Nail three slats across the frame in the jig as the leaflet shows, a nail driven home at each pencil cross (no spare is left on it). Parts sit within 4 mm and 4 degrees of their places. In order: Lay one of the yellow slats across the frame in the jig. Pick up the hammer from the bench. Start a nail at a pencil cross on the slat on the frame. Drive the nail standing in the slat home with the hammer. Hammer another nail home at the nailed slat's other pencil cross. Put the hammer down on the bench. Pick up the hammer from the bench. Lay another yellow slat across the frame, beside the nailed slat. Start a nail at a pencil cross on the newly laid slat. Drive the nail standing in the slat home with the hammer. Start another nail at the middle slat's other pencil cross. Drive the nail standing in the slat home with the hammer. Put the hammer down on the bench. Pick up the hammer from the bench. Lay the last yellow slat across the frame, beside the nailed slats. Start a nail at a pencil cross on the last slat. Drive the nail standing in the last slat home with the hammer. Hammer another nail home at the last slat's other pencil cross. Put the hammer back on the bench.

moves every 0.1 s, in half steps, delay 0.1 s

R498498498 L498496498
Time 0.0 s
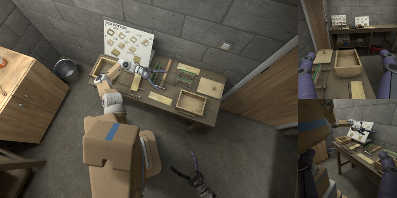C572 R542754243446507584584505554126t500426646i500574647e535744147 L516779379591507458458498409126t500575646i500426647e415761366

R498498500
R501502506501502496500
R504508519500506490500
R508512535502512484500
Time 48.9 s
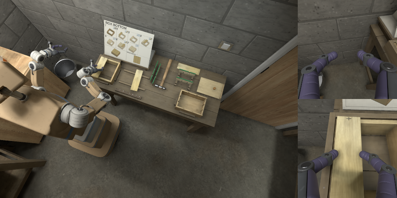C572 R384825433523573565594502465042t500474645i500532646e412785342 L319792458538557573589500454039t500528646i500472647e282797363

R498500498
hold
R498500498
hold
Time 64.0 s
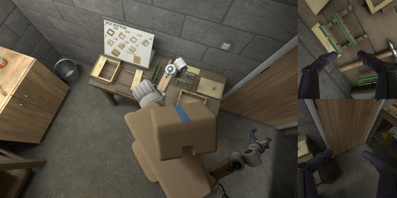C572 R658753278564557551562500422059t500462646i500538647e571756219 L554800402518597517420525445039t500528646i500472647e507755338

L412542498484568527500
L421534494481564520500
L428528490480560514500e489496520
L440520486481552510500e488498516
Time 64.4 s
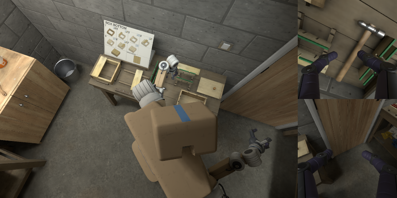C572 R658753278564557551563500422059t500462646i500538647e571756219 L533811402501600498400501496039t500528646i500472647e504754344

L450516484482546506500e491498514
L462510487485538503500
L472506489489528502500
L481502492494518501500
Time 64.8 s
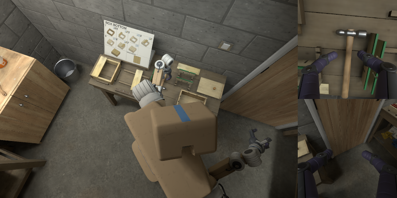C572 R658753278564557551562500422059t500462646i500538647e571756219 L523815400496599487403499526039t500528646i500472647e502754346

L489500493496508501500
hold
L498496498500500500500
hold
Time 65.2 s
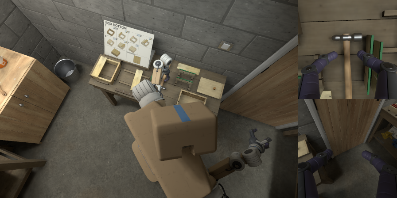C572 R658753278564557551562500422059t500462646i500538647e571756219 L520816399494598483406500534039t500528646i500472647e502753347

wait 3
L501496496
L501496494
hold
hold
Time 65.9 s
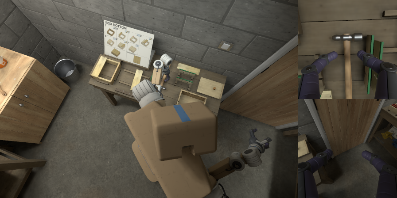C572 R658753278564557551562500422059t500462646i500538647e571756219 L521816398494598483406500534039t500528646i500472647e502753347

L503536503500502500500i500501500
L508576508t500499500
L504584509
L503574507502502498500
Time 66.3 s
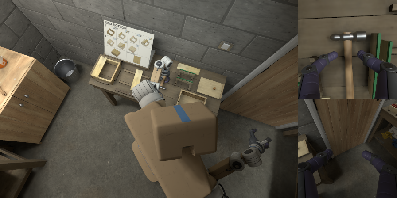C572 R658753278564557551562500422059t500462646i500538647e571756219 L522826400493598483406500535039t500528646i500473647e499752351

L502560502
L498542498
L498520498
hold
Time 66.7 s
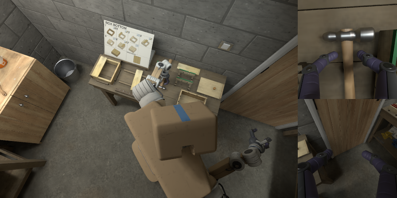C572 R658753278564557551562500422059t500462646i500538647e571756219 L522839400494598483407500536038t500527646i500473647e498748359

hold
hold
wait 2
L499498496
hold
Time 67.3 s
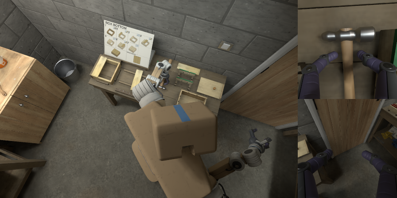C572 R658753278564557551562500422059t500462646i500538647e571756219 L522839401494599484406500535038t500527646i500473647e498748359

L498498498
L498498498
L498498498
L500498498
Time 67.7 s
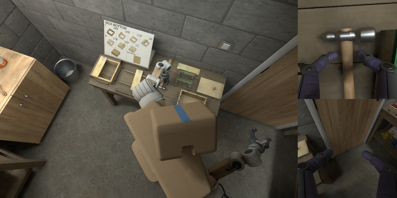C572 R658753278564557551562500422059t500462646i500538647e571756219 L522840401494598484406500535038t500527646i500473647e498748359

L500500498
hold
L499498496
L499498496
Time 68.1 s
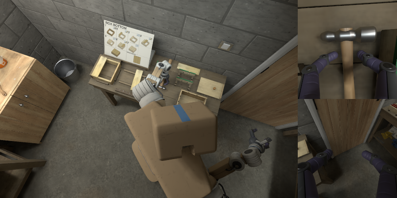C572 R658753278564557551562500422059t500462646i500538647e571756219 L522840401494598484407500536038t500527646i500473647e498747360

hold
L498498498
hold
L500498498
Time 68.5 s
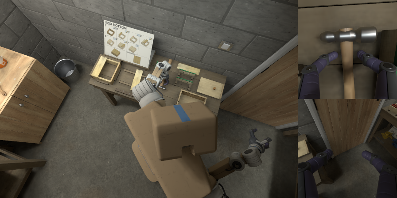C572 R658753278564557551562500422059t500462646i500538647e571756219 L522841401494598484407500536038t500527646i500473647e499747360

L500500498
hold
L497498495
L497498495
L499500496
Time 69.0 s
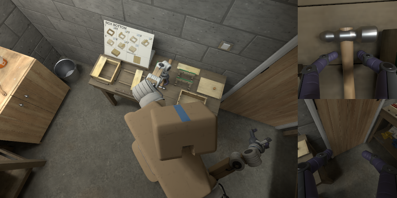C572 R658753278564557551562500422059t500462646i500538647e571756219 L522842401494599484406500535038t500527646i500473647e499747361

L498496498
hold
L499496496
hold
